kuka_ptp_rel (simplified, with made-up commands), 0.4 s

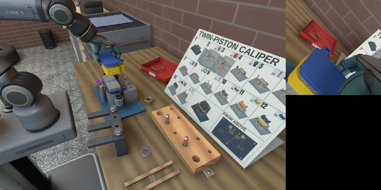R joints 15 -29 -1 125 12 49 -22, 373 -51 184, 0 0 -100, 100 0 0, 46, tips 13 9 105, 20 68 105, 5 68 105. Torso joints 454. Base. Camera 252 -620 457, 33 72 -62, 90 -44 -3

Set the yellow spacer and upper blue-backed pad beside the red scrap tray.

PTP_REL {A1 -3.21, A2 9.88, A3 7.52, A4 -10.60, A5 -0.47, A6 0.57, A7 5.65}
GRIP(31.8)
